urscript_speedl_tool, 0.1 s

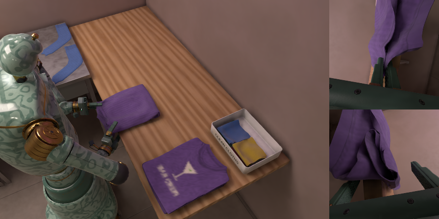R -299 1177 850, 35 -1 94, -2 -100 0, 108. L -422 1177 1032, 99 10 13, -10 99 -2, 6. Base. Camera 1984, -3 77 64, 100 3 0

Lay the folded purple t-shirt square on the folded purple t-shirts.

speedl(in_tool([0.039, 0.003, 0.030, 0.00, 0.00, 0.00]), a=5) # right
rq_move(4) # right
speedl(in_tool([0.000, 0.000, 0.000, 0.00, 0.00, 0.00]), a=5) # left
rq_move(248) # left
set_base([0.000, 0.000, 0.00])
